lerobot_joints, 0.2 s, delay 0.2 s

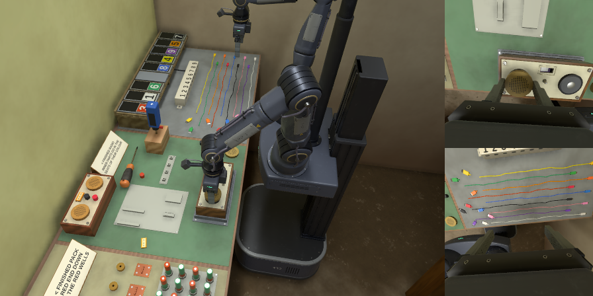R joints 21 -8 17 106 -18 81 -1, 323 -307 1093, 0 0 -100, 0 -100 0, 110. L joints 15 6 -12 122 -24 46 -10, 312 368 917, -1 0 -100, 2 -100 0, 58. Torso joints 496. Base. Camera 177 1069 1890, 10 -68 -72, -99 -17 2
{"right_j1.pos": 20.6, "right_j2.pos": -8.3, "right_j3.pos": 16.7, "right_j4.pos": 106.5, "right_j5.pos": -17.8, "right_j6.pos": 80.6, "right_j7.pos": -1.3, "right_grip.pos": 100, "left_j1.pos": 15.2, "left_j2.pos": 6.2, "left_j3.pos": -11.8, "left_j4.pos": 121.8, "left_j5.pos": -23.6, "left_j6.pos": 45.7, "left_j7.pos": -10.2, "left_grip.pos": 53, "t1.pos": 496.3, "forward.pos": 0.0, "left.pos": 0.0, "turn_left.pos": 0.0}

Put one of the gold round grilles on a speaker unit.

{"right_j1.pos": 20.6, "right_j2.pos": -8.3, "right_j3.pos": 16.7, "right_j4.pos": 106.5, "right_j5.pos": -17.8, "right_j6.pos": 80.6, "right_j7.pos": -1.3, "right_grip.pos": 100, "left_j1.pos": 15.6, "left_j2.pos": 8.2, "left_j3.pos": -12.2, "left_j4.pos": 121.8, "left_j5.pos": -23.7, "left_j6.pos": 44.2, "left_j7.pos": -10.2, "left_grip.pos": 44, "t1.pos": 496.3, "forward.pos": -0.2, "left.pos": 0.1, "turn_left.pos": 0.0}
